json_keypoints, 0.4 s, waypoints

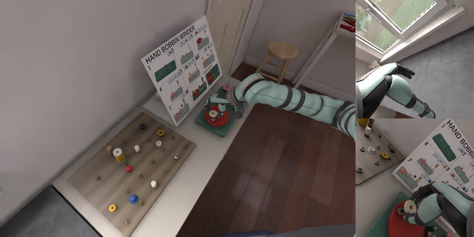R 213 -562 77, 0 0 -100, 72 -69 0, 29, tips 13 19 104, 20 60 105, 5 60 106. L 537 159 319, 0 0 -100, -100 0 0, 81, tips 13 10 103, 18 -89 104, 3 -90 105. Base. Camera 402 -136 612, -7 -60 -79, -100 8 3
{"right": {"points": [212.4, -562.2, 197.3, 195.4, -545.1, 77.2, 230.5, -578.7, 77.3], "thumb": [12.8, 18.6, 104.4], "index": [20.2, 59.6, 105.4], "middle": [5.2, 60.0, 105.6]}, "left": {"points": [537.6, 158.5, 438.5, 486.9, 158.8, 318.7, 587.5, 158.8, 318.3], "thumb": [12.8, 10.3, 103.3], "index": [17.8, -89.0, 104.3], "middle": [3.4, -89.5, 105.3]}, "base": [0.0, 0.0, 0.000]}

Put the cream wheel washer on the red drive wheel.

{"right": {"points": [186.8, -580.1, 190.9, 175.9, -567.3, 70.9, 198.4, -592.6, 71.0], "thumb": [13.0, 24.0, 103.5], "index": [19.8, 57.8, 104.8], "middle": [5.2, 56.0, 103.7]}, "left": {"points": [537.6, 158.3, 438.6, 487.0, 158.5, 318.7, 587.6, 158.5, 318.4]}}
